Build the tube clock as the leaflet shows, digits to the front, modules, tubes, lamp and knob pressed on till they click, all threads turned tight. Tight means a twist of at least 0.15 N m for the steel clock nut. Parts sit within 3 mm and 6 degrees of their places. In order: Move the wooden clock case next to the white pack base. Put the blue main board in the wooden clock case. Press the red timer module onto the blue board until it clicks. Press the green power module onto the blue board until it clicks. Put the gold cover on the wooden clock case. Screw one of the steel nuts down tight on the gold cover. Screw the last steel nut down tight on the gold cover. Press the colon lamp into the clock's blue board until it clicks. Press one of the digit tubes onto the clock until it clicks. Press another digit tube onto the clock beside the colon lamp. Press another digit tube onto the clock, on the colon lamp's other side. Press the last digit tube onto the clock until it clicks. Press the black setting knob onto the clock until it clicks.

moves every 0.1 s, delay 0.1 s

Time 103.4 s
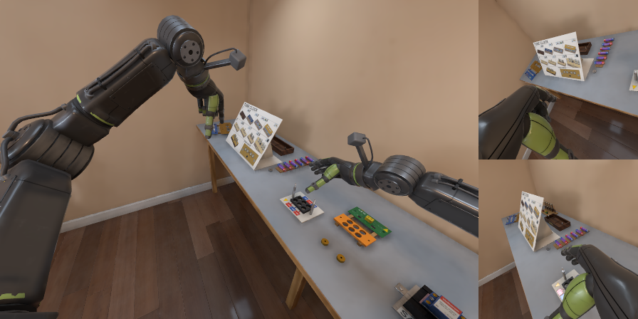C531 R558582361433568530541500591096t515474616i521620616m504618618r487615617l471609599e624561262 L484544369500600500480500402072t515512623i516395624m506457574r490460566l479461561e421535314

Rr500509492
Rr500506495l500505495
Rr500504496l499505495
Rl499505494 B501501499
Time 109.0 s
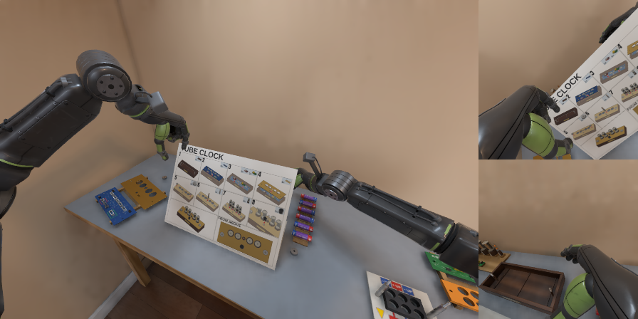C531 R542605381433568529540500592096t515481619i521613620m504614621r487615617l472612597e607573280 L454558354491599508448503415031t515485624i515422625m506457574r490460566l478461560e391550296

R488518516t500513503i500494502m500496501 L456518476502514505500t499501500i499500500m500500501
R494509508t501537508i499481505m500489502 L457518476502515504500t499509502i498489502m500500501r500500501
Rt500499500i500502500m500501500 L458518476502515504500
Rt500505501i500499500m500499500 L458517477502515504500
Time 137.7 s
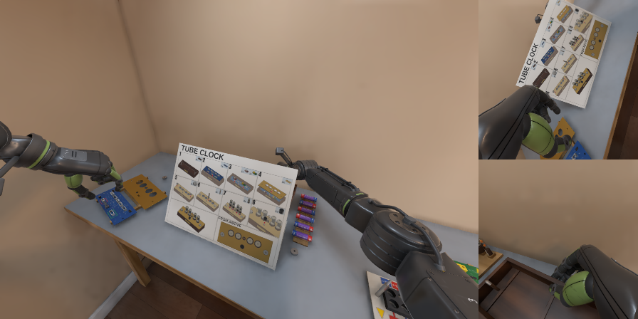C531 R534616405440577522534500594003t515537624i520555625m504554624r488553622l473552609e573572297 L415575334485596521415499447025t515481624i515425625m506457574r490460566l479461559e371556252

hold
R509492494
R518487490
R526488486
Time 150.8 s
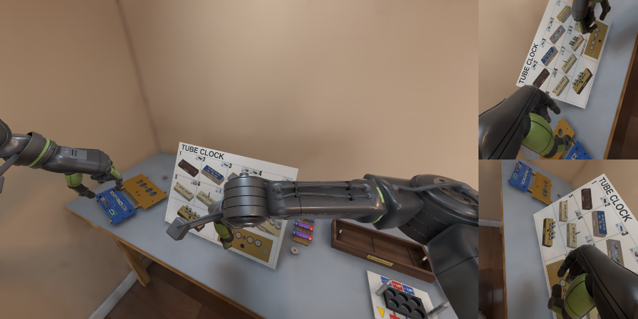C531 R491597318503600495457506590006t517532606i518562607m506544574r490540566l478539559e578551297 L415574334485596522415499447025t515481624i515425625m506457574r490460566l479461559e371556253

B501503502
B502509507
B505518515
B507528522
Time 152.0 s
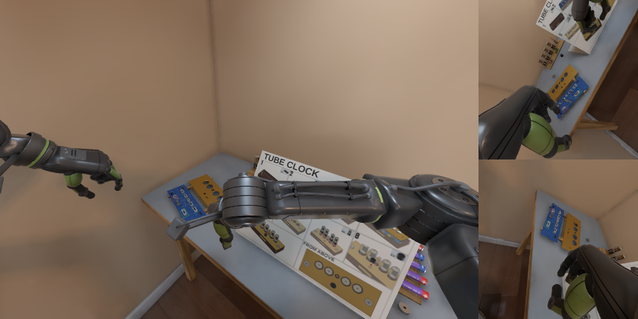C531 R491597318503600495457506590006t517532606i518562607m506544574r490540566l478539559e582551294 L415574334485597521415499447025t515481624i515425625m506457574r490460566l479461559e374556253

B512550539
B511545535
B509538531
B507530525
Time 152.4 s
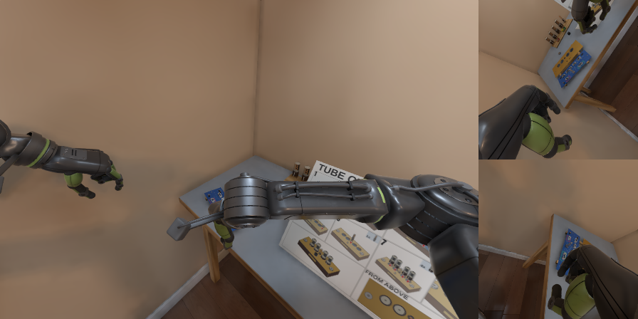C531 R491597318503600495458506590006t517532606i518562607m506544574r490540566l478539559e582551295 L416574334485597521415499447025t515481624i515425625m506457574r490460566l479461559e374556253

B506523518
B504514511
hold
hold
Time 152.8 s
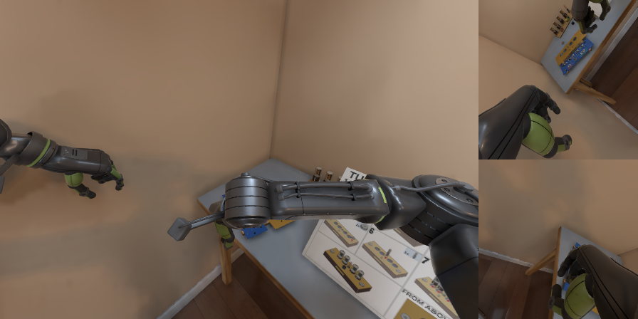C531 R492597318503600495457506590006t517532606i518562607m506544574r490540566l478539559e580551296 L416574334485597522415499447025t515481624i515425625m506457574r490460566l479461559e373556252

hold
hold
hold
hold
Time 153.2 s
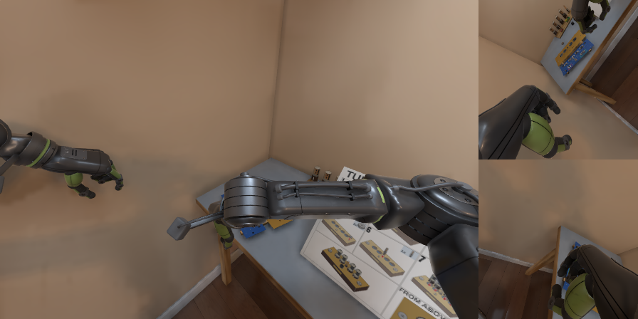C531 R491597318503600495457505590006t517532606i518562607m506544574r490540566l478539559e578551298 L415574334485596522415498447025t515481624i515425625m506457574r490460566l479461559e371556253

hold
hold
R502500501
R503503512
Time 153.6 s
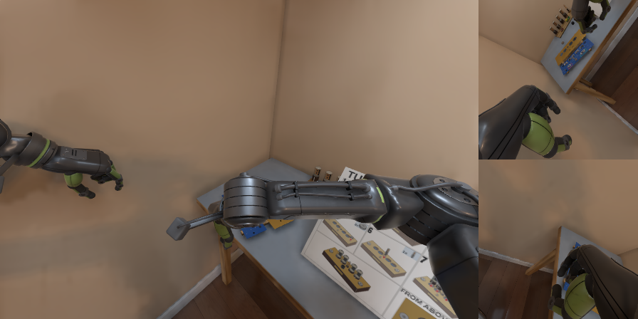C531 R491597318503600495457506590006t517532606i518562607m506544574r490540566l478539559e578551297 L415574334485596521415499447025t515481624i515425625m506457574r490460566l479461559e371556253

R504507525 L500499499
R505511536
R506514542500499501500
R507514544
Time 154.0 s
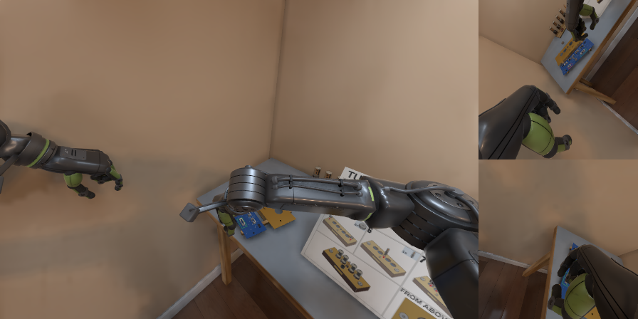C531 R492601331503600495457506590006t517532606i518562607m506544574r490540566l478539559e578554298 L415574334485596522415499447025t515481624i515425625m506457574r490460566l479461559e371556253

R508514544e493508502
R507513544
R507513544502499501500
R506513543
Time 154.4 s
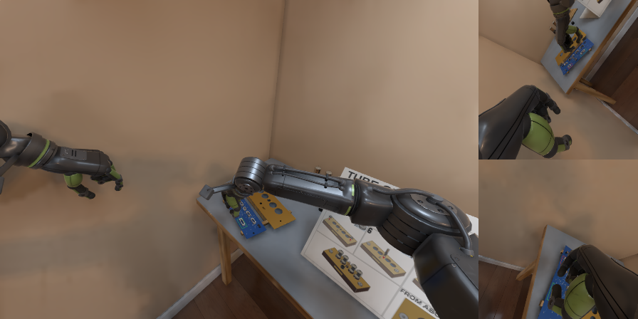C531 R495608351502600495456506590006t517532606i518562607m506544574r490540566l478539559e576559298 L415574334485596522415499447025t515481624i515425625m506457574r490460566l479461559e371556252

R506512541
R505509532
R504506523
R502502511
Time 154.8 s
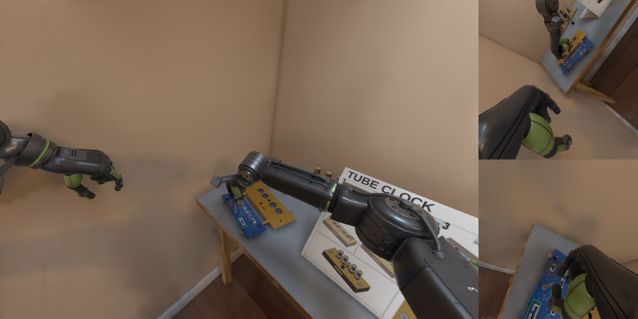C531 R498613367502600495456505590006t517532606i518562607m506544574r490540566l478539559e569563299 L415574334485596521415498447025t515481624i515425625m506457574r490460566l479461559e371556252

R501499502
hold
hold
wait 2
R502510498
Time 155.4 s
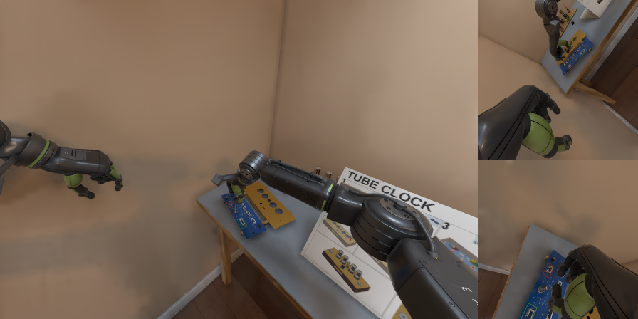C531 R498613369502600496456504590006t517532606i518562607m506544574r490540566l478539559e567564299 L415574334485596522415499447025t515481624i515425625m506457574r490460566l479461559e371556252

R503521497500499500500
R503523497e500511499
R503518497e501506499
R502516497
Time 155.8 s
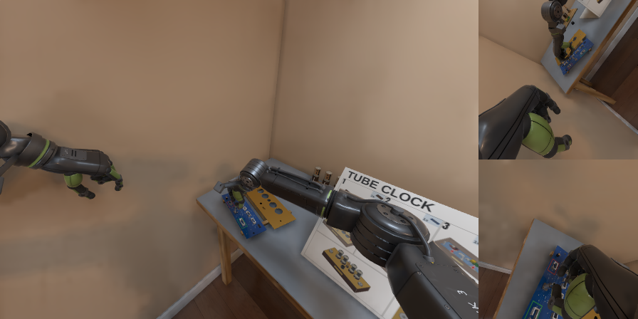C531 R498620368502600496455505589006t517532606i518562607m506544574r490540566l478539559e567568299 L415574334485596521415498447025t515481624i515425625m506457574r490460566l479461559e371556252

R501515498
R500514498
R501513498
R501507499
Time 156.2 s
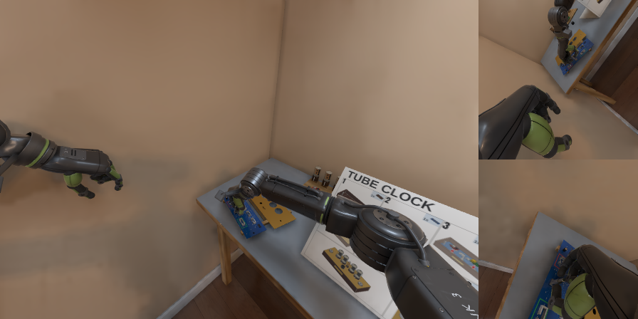C531 R499628368502600496455505589006t517532606i518562607m506544574r490540566l478539559e567571299 L415574334485596522415499447025t515481624i515425625m506457574r490460566l479461559e371556252

R501501499
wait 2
R501499499
R501500499
R501502499
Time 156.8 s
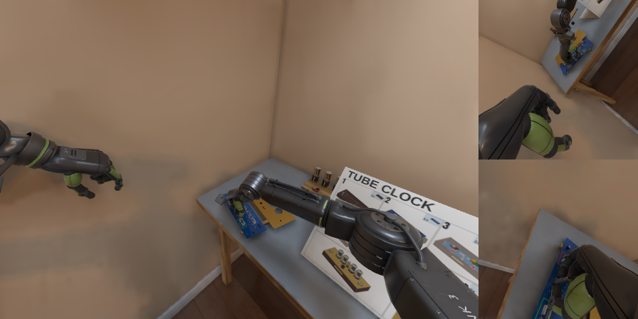C531 R499630368502600496455505589006t517532606i518562607m506544574r490540566l478539559e567572298 L415574334485596522415499447025t515481624i515425625m506457574r490460566l479461559e371556252

R501503499
R501499499
hold
hold
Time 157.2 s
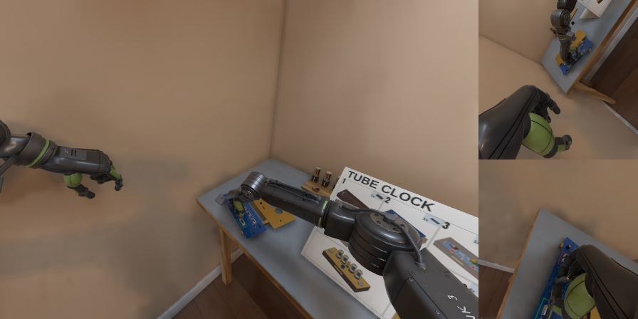C531 R499630368502600496455505589006t517532606i518562607m506544574r490540566l478539559e567573298 L415574334485596521415499447025t515481624i515425625m506457574r490460566l479461559e371556252

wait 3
Rt500501500i500499500
Rt500505500i500496500
hold
Rt500499500i500495500
Rt500498500i500499500
Rt501501499i501498499m500500499r500500499
Rt501506497i501496497m500500497r500500497l501501498
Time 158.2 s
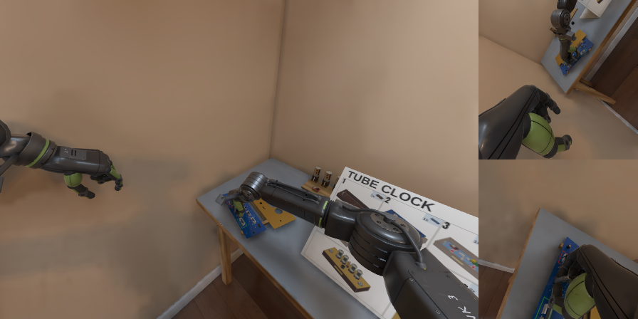C531 R499630368502600496455505589003t517533607i518558608m506544574r490540566l478539559e567573298 L415574334485596522415499447025t515481624i515425625m506457574r490460566l479461559e371556252

Rt501508496i501494496l501501497
Ri501494497m500500497r500500497
Rt500507497i501493497m500500497r500500497l501500498
Rm500500497r500500497l501500498
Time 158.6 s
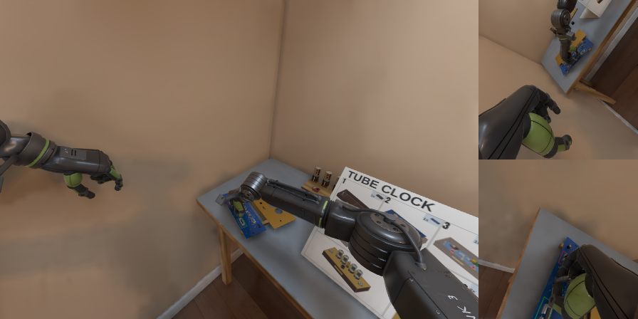C531 R499630368502600496455505589001t518534606i518558607m506544571r490540563l479540557e567573298 L415574334485596521415499447025t515481624i515425625m506457574r490460566l479461559e371556252

Rm500500497r500500497l500500498
Rm500500497r500500497l500500498
hold
R501494499m500500497r500501497l500501498
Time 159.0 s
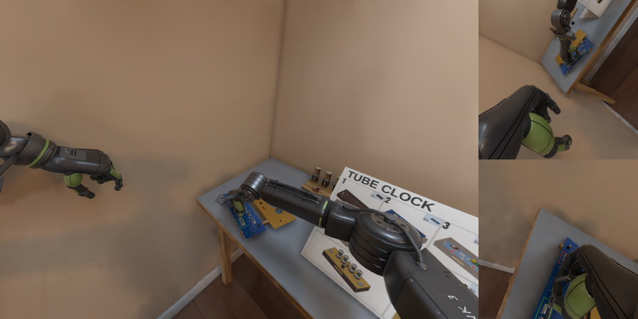C531 R499630368502600496455504589001t518535606i518557608m507544567r490540560l479540554e567573298 L415574334485596522415499447025t515481624i515425625m506457574r490460566l479461559e371556252

R501487499
R500476499t501508496i502492496m500500497l500501498
R500467500
R504459499m500501498r499501499l500501499
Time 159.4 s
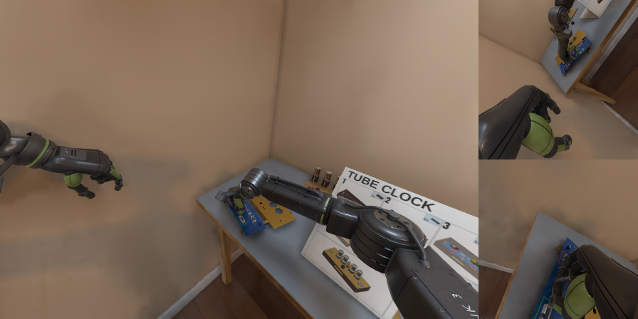C531 R499625368502600496455504589001t517535606i519557608m507544564r490541557l478541552e568570299 L415574334485596521415499447025t515481624i515425625m506457574r490460566l479461559e371556252

R510453497500499500500
R519453494500498499500e518473498
R529457492500497499500r500502499
R535459491500496500500
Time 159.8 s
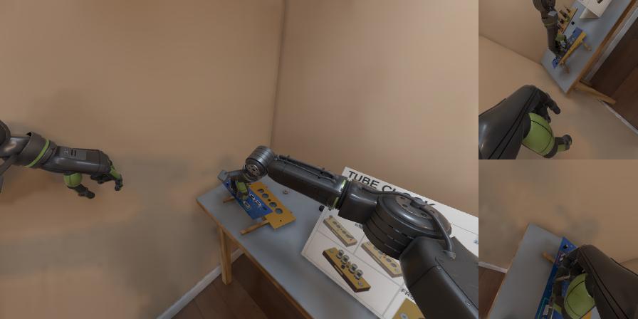C531 R503607367502600496454504589001t518535606i520557608m507545563r490541556l478542551e573560299 L415574334485596521415499447025t515481624i515425625m506457574r490460566l479461559e371556252

R536460490500497500500
R536460490500497499500
R536461490500497499500
R535460490500497500500
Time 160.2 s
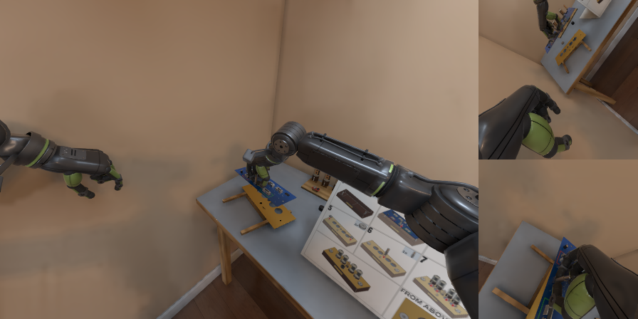C531 R518589363503600497449504586001t518535606i520557608m507545562r490543556l478542551e586553294 L415574334485596522415499447025t515481624i515425625m506457574r490460566l479461559e371556252

R535460490500497500500e521482487
R536461490500497499500e519482487
R537461490500497499500e517483487
R538463490500497499500
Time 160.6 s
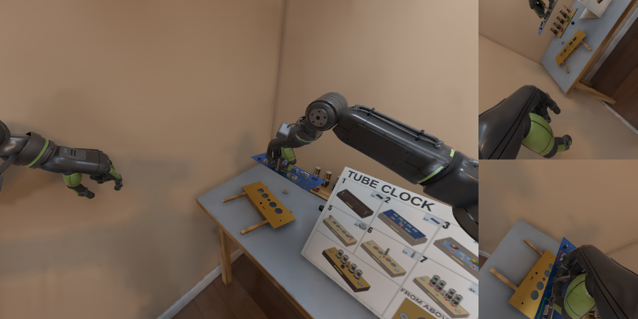C531 R534572359504600498446504584001t518535606i520557608m507545562r490543556l478542551e597546289 L415574334485596521415499447025t515481624i515425625m506457574r490460566l479461559e371556252

R540466489500497499500
R543470488500496500500
R546475488500496500500
R549482487500497499500
